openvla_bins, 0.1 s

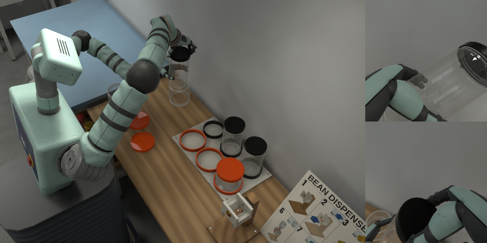R -10 -269 1338, -16 48 87, 91 -28 32, 79, tips 14 -6 104, 16 86 105, 2 84 105. L -14 -201 1416, 77 29 -58, -62 57 -54, 71, tips 12 3 105, 17 -81 106, 3 -79 108. Base. Camera 1173, 0 -67 -74

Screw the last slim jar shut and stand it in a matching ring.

128 127 128 126 129 124 200 128 128 128 128 128 128 128 128 128 130 128 127 125 128 124 178 128 128 128 128 128 128 128 128 128 128 128 128
